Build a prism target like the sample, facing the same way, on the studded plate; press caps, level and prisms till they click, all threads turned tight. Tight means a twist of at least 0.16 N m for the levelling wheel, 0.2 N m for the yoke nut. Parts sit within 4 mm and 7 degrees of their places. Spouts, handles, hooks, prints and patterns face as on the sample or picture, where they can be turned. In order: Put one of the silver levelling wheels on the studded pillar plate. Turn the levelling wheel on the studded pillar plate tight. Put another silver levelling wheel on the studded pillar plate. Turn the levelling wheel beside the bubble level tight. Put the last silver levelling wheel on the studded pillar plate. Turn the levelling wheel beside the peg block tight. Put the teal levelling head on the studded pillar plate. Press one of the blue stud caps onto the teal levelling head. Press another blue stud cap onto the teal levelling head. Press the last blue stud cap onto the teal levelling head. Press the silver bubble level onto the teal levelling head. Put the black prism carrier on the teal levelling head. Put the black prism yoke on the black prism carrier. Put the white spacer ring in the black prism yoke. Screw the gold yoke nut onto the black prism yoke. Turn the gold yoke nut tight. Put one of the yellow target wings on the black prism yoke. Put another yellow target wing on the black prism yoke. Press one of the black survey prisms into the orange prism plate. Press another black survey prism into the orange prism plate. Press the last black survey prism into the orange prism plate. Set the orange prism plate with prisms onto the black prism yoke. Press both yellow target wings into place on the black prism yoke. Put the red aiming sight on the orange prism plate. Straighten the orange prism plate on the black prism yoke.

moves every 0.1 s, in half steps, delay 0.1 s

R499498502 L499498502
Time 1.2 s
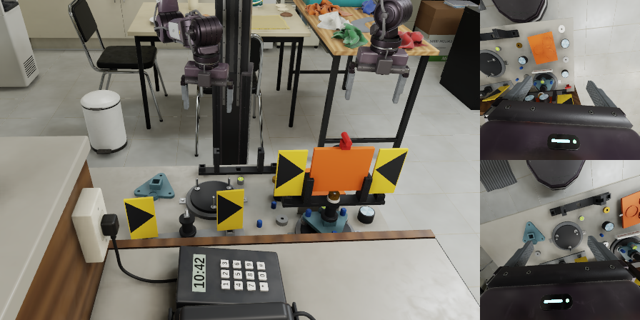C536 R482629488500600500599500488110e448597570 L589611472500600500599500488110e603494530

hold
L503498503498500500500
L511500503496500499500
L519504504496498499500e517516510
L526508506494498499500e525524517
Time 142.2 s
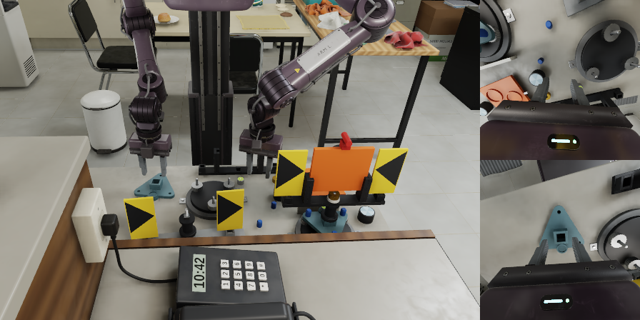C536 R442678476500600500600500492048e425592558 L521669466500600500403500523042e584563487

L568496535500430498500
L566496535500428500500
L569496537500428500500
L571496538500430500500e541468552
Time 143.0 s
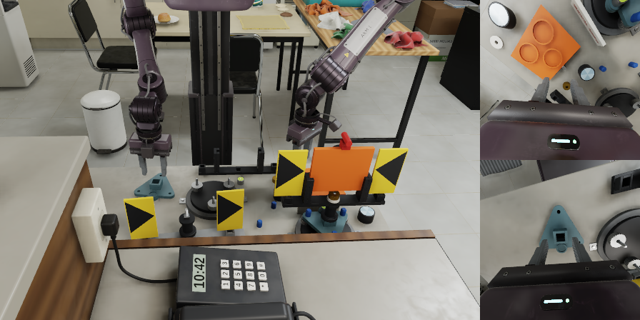C536 R442678475500600500600500492048e425592558 L554667483500600500436500423042e606551514

L567500537500452500500
L546500528500468500500
L522498513500484500500
L505498503
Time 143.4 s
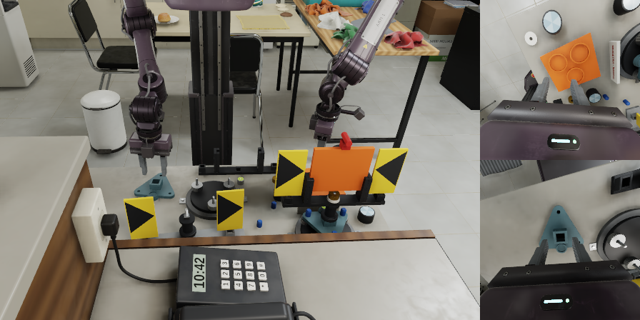C536 R442678476500600500600500492048e425592558 L569667491500600500469500405042e610543524

hold
L499498502
R499504502
R499522502
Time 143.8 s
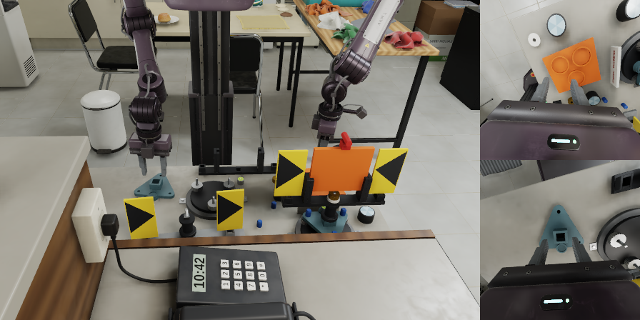C536 R442678475500600500600500492048e425592558 L569667491500600500471500404042e610542524

R500542502500502498500
R500544500
R498534500
R499518502
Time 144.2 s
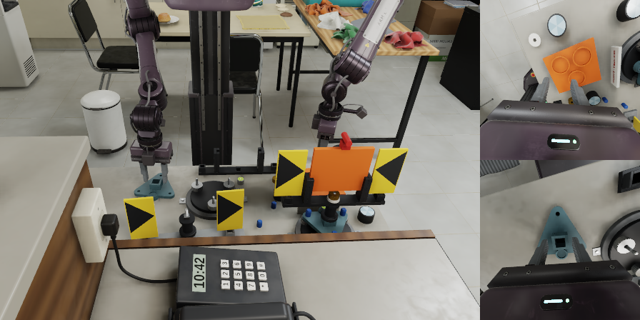C536 R442685475500600500600500491048e428593556 L570667491500600500471500404042e611542524

hold
R499500502
hold
R498498500500500500460
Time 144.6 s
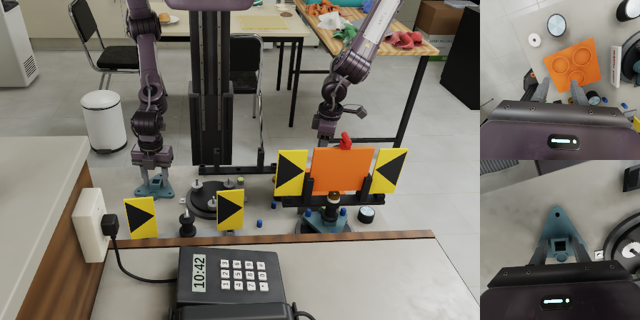C536 R442688475500600500600500491048e429593555 L570667491500600500471500404042e611542524

R498498500500500500460
R498500500500500500460
R499500502
hold
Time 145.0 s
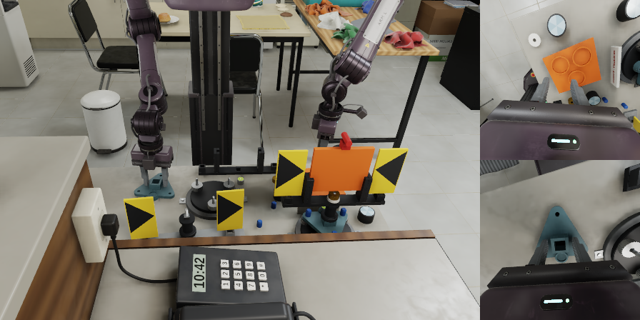C536 R442688475500600500600500491041e429593555 L570667491500600500471500404042e611542524

R499500502500500500466
R499498502500498500500
R500486502500484500500
R502472500500470500500
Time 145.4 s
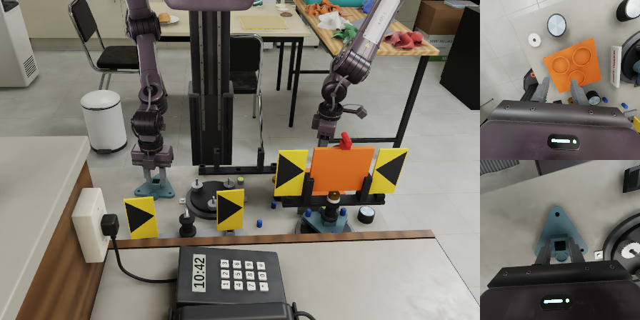C536 R442687476500600500600500493032e429593555 L570667491500600500471500404042e611542524

R509464496500454500500
R517460494500440498500
R523462494500432498500
R527466493498432500500
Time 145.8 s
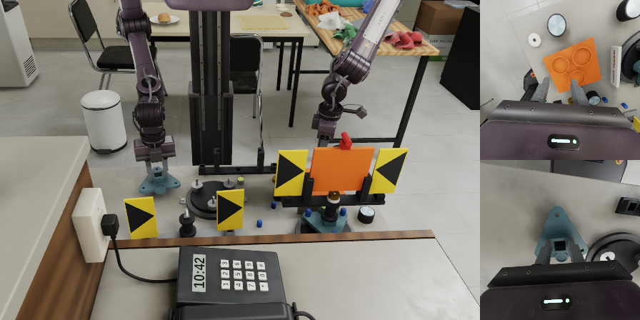C536 R445680474501600500595499532032e421593555 L569667491500600500471500404042e611542524

R529470493498432500500
R529474493500432500500
R527478491500430500500
R527480493500430498500
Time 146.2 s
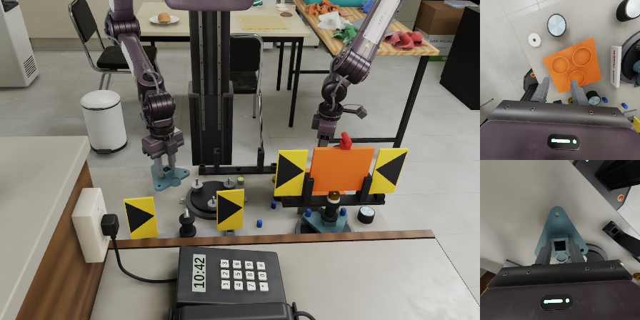C536 R452674473500600500564500577032e413594551 L570667491500600500471500404042e611542524

R529480493500432498500
R529482493500432500500
R529484491500432500500
R529484493500432500500
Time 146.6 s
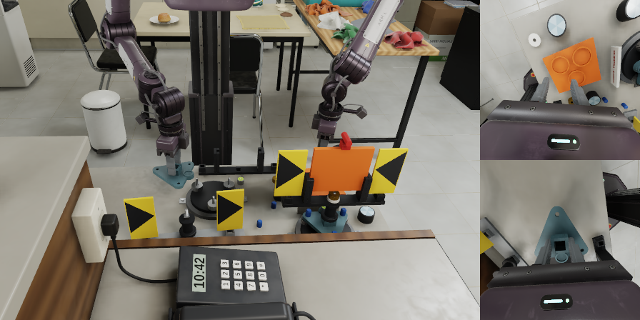C536 R459670471500600500516500599032e411595545 L570667491500600500471500404042e611542524

R529484493500432500500
R529486493500432500500
R531488492500432498500
R531488492500432498500
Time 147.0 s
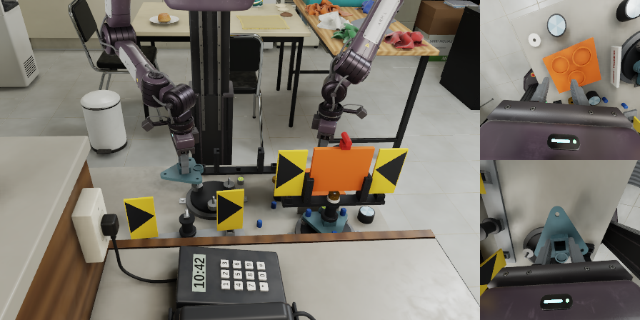C536 R466667469500600500463500593032e412597539 L570667491500600500471500404042e611542524

R533488492500432500500
R535488491500432500500
R535490490500432500500
R537492491500432500500
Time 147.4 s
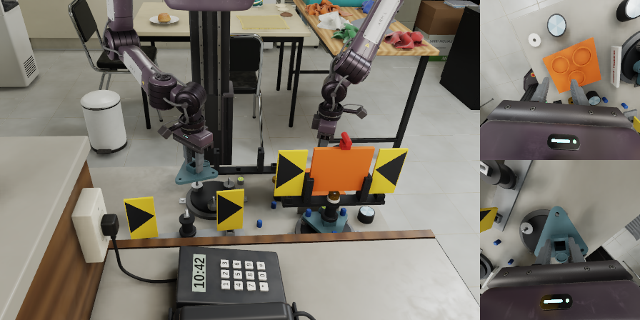C536 R474665466500600500420500560032e416598531 L570667491500600500471500404042e611542524

R541494490500432498500
R540496488500434498500
R535504490500440500500
R527512493500452500500
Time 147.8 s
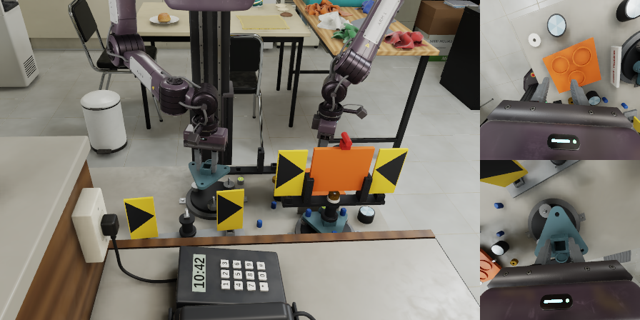C536 R483665464500600500401500512032e421599522 L570667491500600500471500404042e611542524

R516518496500472500500e501496469
R506522499
R499514502
R496502501500500498500
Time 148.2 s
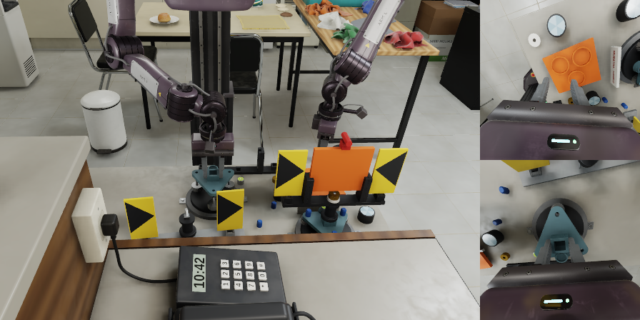C536 R486669463499600500400499494032e421598514 L570667491500600500471500404042e611542524

hold
hold
R500508502
R502516501
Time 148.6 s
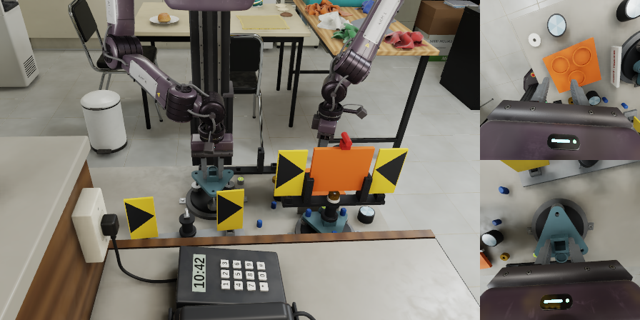C536 R486670463500600500400500494032e421598514 L570667491500600500471500404042e611542524

R499516502
R498512500
R499508502
R499500502
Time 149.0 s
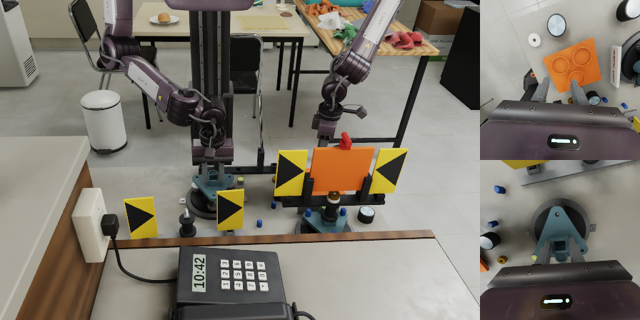C536 R487674463500600500400500494032e420598511 L569667491500600500471500404042e611542524

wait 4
R500496502
hold
hold
R500510502
R500524502
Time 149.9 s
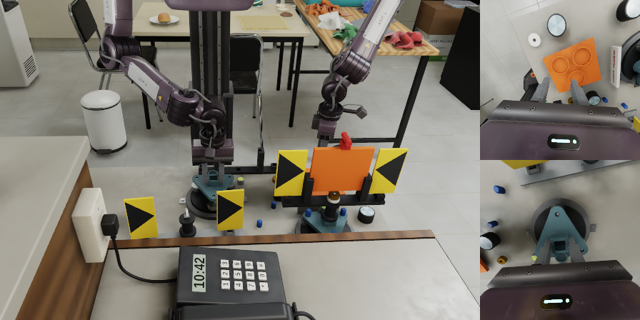C536 R487674463500600500400500494032e420598511 L569667491500600500471500404042e611542524

R499524504
R499514504
R500506502
hold
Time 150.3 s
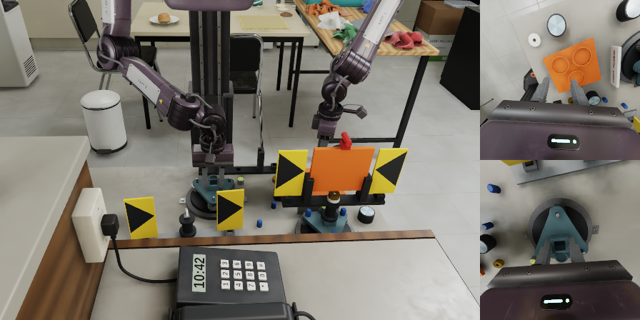C536 R487678463500600500400500494032e419597509 L570667491500600500471500404042e611542524

hold
hold
R499506502500500500512
hold
hold
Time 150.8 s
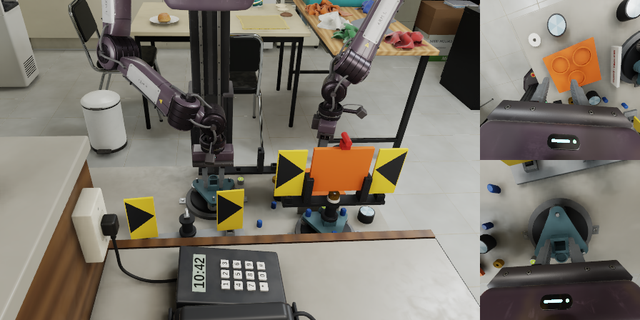C536 R487678463500600500400500494032e419597509 L569667491500600500471500404042e610542524

hold
R498502500
hold
hold
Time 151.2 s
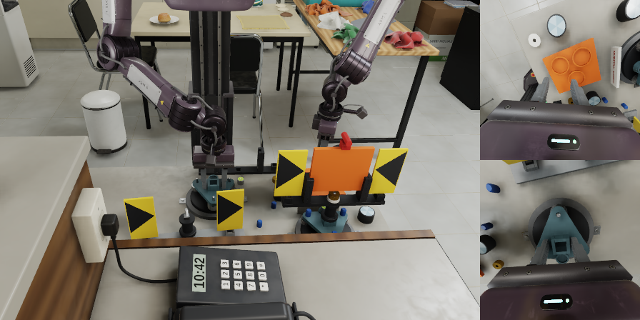C536 R487679463500600500400500494044e419597508 L570667491500600500471500404042e611542524

hold
hold
hold
R494474501498504500500 L482502486500494500488
R487448499498512499500 L461504468500486500500
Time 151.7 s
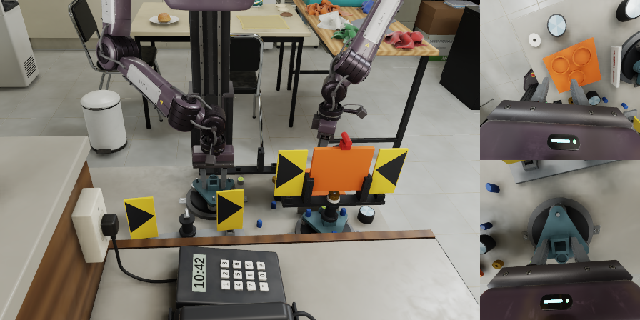C536 R487679463500600500400500494044e419597508 L570667491500600500471500404042e611542524

R466440494493522498500 L441506451500478498500
R442444489491532498500 L430510441500470498500
R431454486491536498500 L425512438500466500500
R431464486489536498500 L428514439500466500500
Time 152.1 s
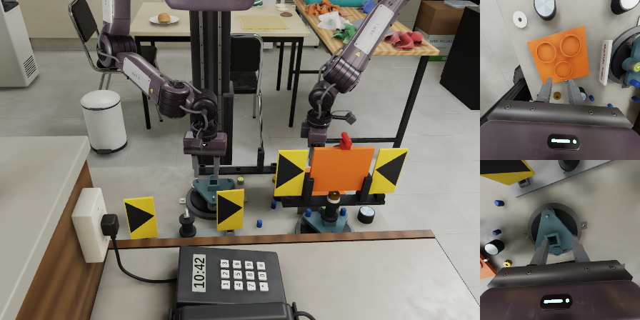C536 R480667461501600495401501510044e415598518 L558669480500600500487500401030e606552516

R431472488489536498500 L430518439500466500500e450550440
R433476487491536496500 L432520438500466500500
R435478487490536494500 L432524442500466500500
R437482487490536494500 L433528446500470500500
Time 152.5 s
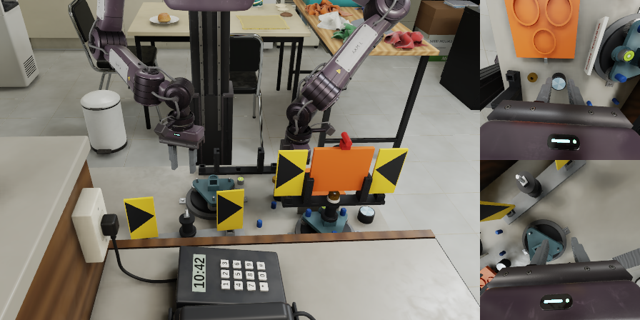C536 R465660458501599487407505537044e407597527 L543673466500600500514500401030e595563503

R436484489490534494500 L449530461500478498500
R436484489490534492500e465484533 L470528477500486498500
R435486487490536492500e470482536 L487516489
R435486487490536492500e475484533 L498504499498498500500
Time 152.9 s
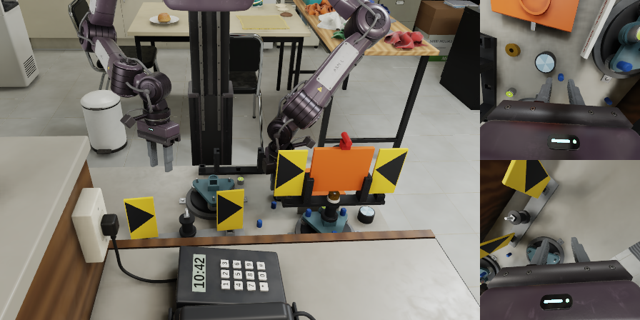C536 R451656454502598480421514560044e398593534 L531680457501600501531500405030e583572496

R433486487490534492500e479484532
R429488486489534490500e488486534
R424490484489534490500e496490534
R422492484491532490500e503494530
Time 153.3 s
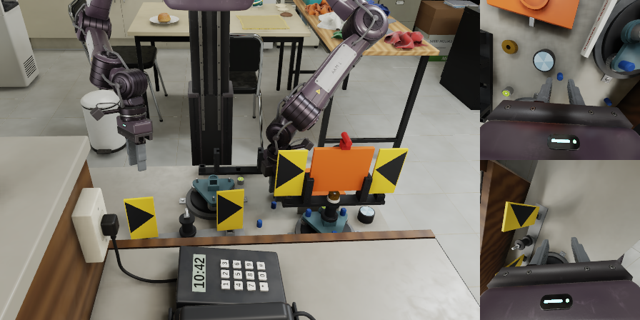C536 R435653451502596472442524578044e393590543 L531681456500600500532500405030e583572496

R433492487494524491500e507496521
R448494490495518495500e507498511
R472498494 L500498502
hold
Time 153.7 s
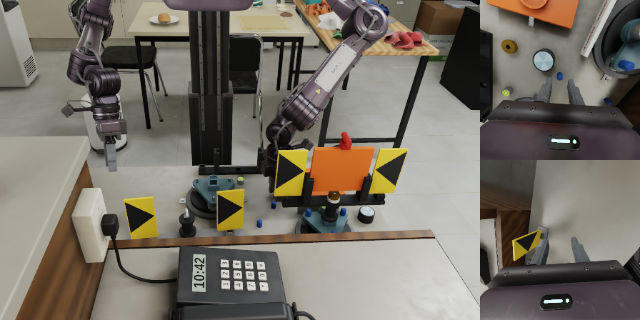C536 R421652447502594466460532586044e394588548 L531681456500600500532500405030e583572496

R500498502500500500500
hold
hold
L499522502
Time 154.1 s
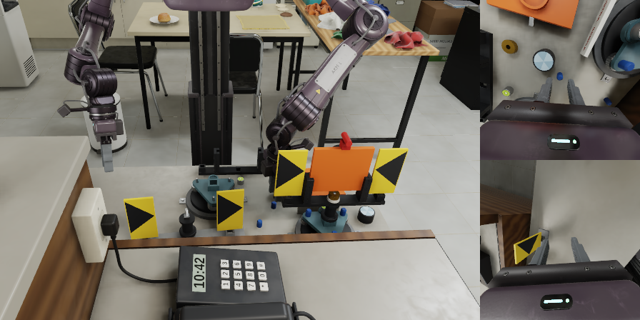C536 R420652447502594466461532586044e395589549 L531681456500600500532500405030e583572496

L498544500
L499544502
L499534502
L500518502
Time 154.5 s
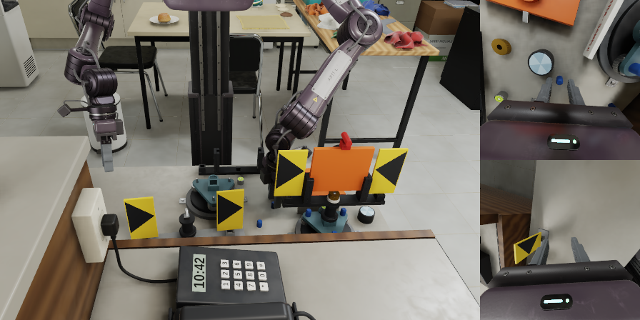C536 R420652447502594466461532586044e395589549 L531688456500600500532500405030e579575495

hold
hold
L500498502500500500470
hold
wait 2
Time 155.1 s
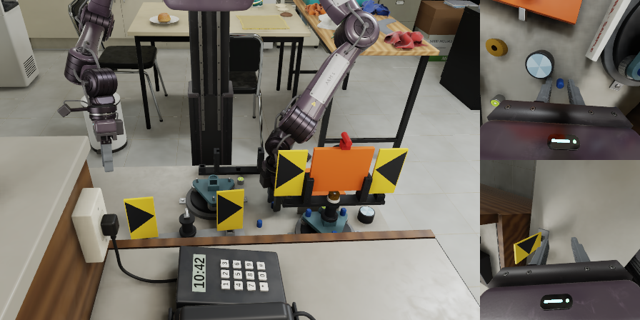C536 R420652447502594466461532586044e395589549 L531690456500600500532500405030e578576495

hold
hold
L499496502
L491482506
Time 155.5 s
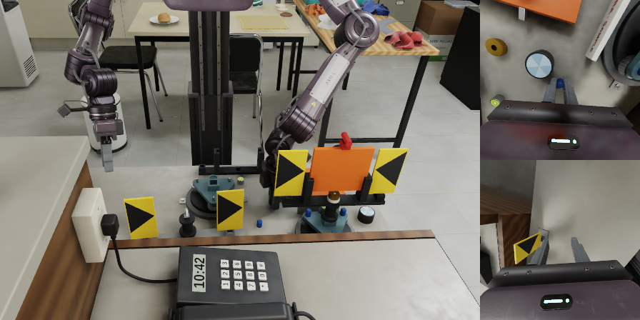C536 R420652447502594466461532586044e395589549 L531690456500600500532500405014e578576495

L480464511
L462450520
L443442526
L433442531
